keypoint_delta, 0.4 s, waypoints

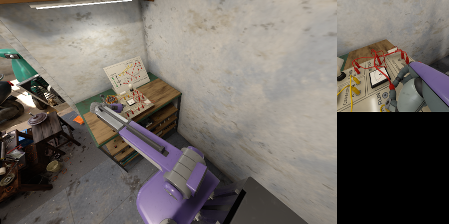R -416 718 686, -13 68 72, 99 15 3, 0, tips 18 37 103, 19 59 104, 7 33 70, -8 29 64, -17 31 56. Base. Head -42 50. Camera 1673, 0 76 65, 100 0 0

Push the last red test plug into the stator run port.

R500506524499501500508501500t501506496i501495497m500500500r499499498l501500501 B500500500
